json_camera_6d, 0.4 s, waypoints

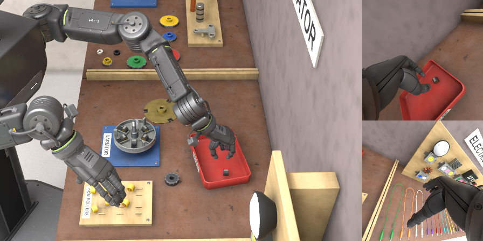R -167 139 1132, -2 71 70, 92 28 -27, 81, tips 13 -10 103, 18 89 104, 3 90 105, -11 90 102, -24 88 86. L 116 101 1550, -1 70 71, -100 1 -3, 11, tips 12 -23 104, 13 -57 106, 6 -36 59, -8 -34 51, -18 -33 47. Base. Camera 1235, 1 -71 -70
{"right": {"position": [-0.167, 0.139, 1.132], "rotation": [0.386, -0.642, 0.663, 0.922, 0.281, -0.265], "gripper": 0.081, "thumb": [0.013, -0.010, 0.103], "index": [0.018, 0.089, 0.104], "middle": [0.003, 0.090, 0.105], "ring": [-0.011, 0.090, 0.102], "little": [-0.024, 0.088, 0.086]}, "left": {"position": [0.116, 0.101, 1.550], "rotation": [0.026, 0.709, -0.704, -1.000, 0.009, -0.028], "gripper": 0.011, "thumb": [0.012, -0.023, 0.104], "index": [0.013, -0.057, 0.106], "middle": [0.006, -0.036, 0.059], "ring": [-0.008, -0.034, 0.051], "little": [-0.018, -0.033, 0.047]}, "base": [0.000, 0.000, 0.000]}

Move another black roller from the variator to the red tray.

{"right": {"position": [-0.168, 0.139, 1.132], "rotation": [0.386, -0.641, 0.663, 0.922, 0.280, -0.266], "gripper": 0.081, "thumb": [0.013, -0.010, 0.103], "index": [0.018, 0.089, 0.104], "middle": [0.003, 0.090, 0.105], "ring": [-0.011, 0.090, 0.102], "little": [-0.024, 0.088, 0.086]}, "left": {"position": [-0.032, 0.033, 1.544], "rotation": [0.024, 0.814, -0.581, -1.000, 0.010, -0.026], "gripper": 0.011, "thumb": [0.013, -0.023, 0.104], "index": [0.012, -0.057, 0.106], "middle": [0.006, -0.037, 0.062], "ring": [-0.009, -0.034, 0.055], "little": [-0.017, -0.033, 0.049]}, "base": [0.000, 0.000, 0.000]}
